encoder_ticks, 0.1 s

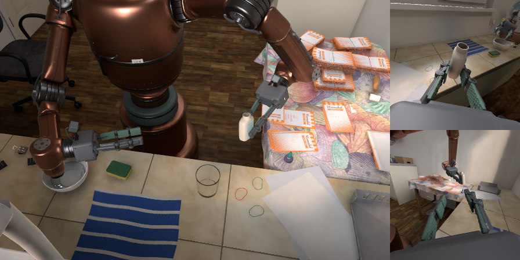R joints 58 13 -29 57 -59 83 -107, 579 158 197, -42 91 -5, 84 41 36, 56. L joints 121 60 139 104 -82 -103 9, 470 512 172, 83 -45 -33, -53 -82 -21, 30. Torso joints 272. Camera 1136 456 925, -64 -12 -76, -17 99 -1
2711,2190,1717,2692,1377,2991,836,56,3427,2730,3625,3235,1117,878,2154,30,272

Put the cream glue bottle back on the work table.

2711,2189,1716,2687,1378,2993,832,56,3433,2806,3599,3193,1140,913,2228,27,273
